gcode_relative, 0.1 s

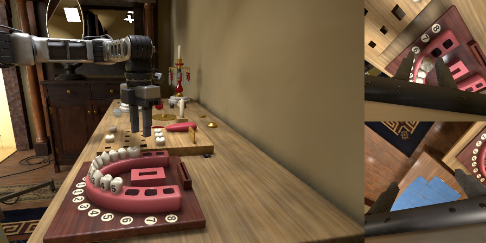R 395 -81 287, 0 0 -100, 0 100 0, 110. L 412 362 113, 0 0 -100, 96 -28 0, 42. Base. Camera 779 -109 298, -44 86 -26, 89 46 1

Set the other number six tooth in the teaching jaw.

T2 G91 G1 X-0.5 Y8.4 Z-1.2 A0.0 B0.0 C4.4 S41.8
